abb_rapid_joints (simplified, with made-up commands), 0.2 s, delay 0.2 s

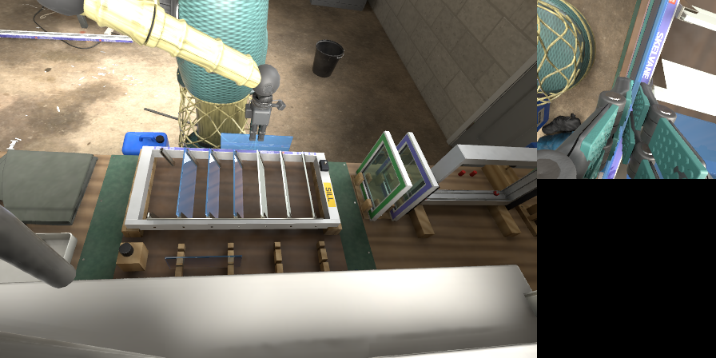R joints 122 7 69 123 110 61 11, 445 168 923, 0 1 -100, 100 6 0, 5. Torso joints 564. Base. Camera 1126 93 1648, -56 13 -82, 2 99 15
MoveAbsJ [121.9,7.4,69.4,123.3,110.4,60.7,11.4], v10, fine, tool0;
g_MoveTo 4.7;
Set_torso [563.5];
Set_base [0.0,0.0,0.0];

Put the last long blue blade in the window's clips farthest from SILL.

MoveAbsJ [125.6,11.9,74.7,122.9,116.1,66.5,4.2], v200, fine, tool0;
g_MoveTo 0.0;
